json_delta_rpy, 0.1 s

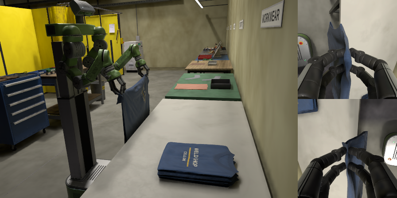R 437 -291 1098, 38 0 -93, -93 0 -38, 0, tips 19 -8 147, 18 9 148, -18 8 148, -18 -8 148. L 439 294 1097, 38 0 -93, 93 0 38, 1, tips 19 8 145, 18 -8 144, -18 -10 145, -18 8 144. Base. Camera 987 -1588 1448, -26 92 -28, 97 26 -5

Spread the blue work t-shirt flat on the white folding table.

{"right": {"position": {"x": 0.2, "y": 0.0, "z": -8.9}}, "left": {"position": {"x": 0.4, "y": -0.7, "z": -9.5}, "grip": 0.00}}
